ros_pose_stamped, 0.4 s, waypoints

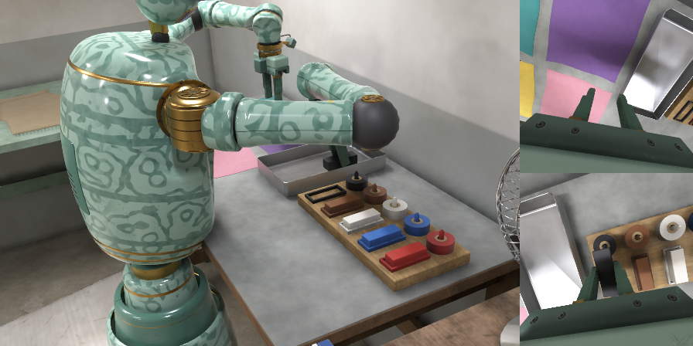R 456 -139 118, 26 -1 -97, -3 -100 0, 27. L 440 196 183, 0 0 -100, 13 -99 0, 41. Base. Camera -157 -1151 689, 33 83 -45, 91 -40 -8
right_pose: {position: {x: 0.4562, y: -0.1386, z: 0.1183}, orientation: {x: 0.991, y: -0.015, z: 0.132, w: 0.004}}
right_gripper: {position: 0.0272}
left_pose: {position: {x: 0.4404, y: 0.1956, z: 0.1826}, orientation: {x: 0.998, y: 0.066, z: 0.001, w: 0.002}}
left_gripper: {position: 0.0405}
base: {forward: 0.0000, left: 0.0000, turn_left: 0.000}

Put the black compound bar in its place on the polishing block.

right_pose: {position: {x: 0.4154, y: -0.1390, z: 0.0892}, orientation: {x: 0.992, y: 0.001, z: 0.128, w: 0.003}}
right_gripper: {position: 0.0000}
left_pose: {position: {x: 0.4403, y: 0.1956, z: 0.1826}, orientation: {x: 0.998, y: 0.066, z: 0.001, w: 0.001}}
base: {forward: 0.0000, left: -0.0001, turn_left: 0.000}
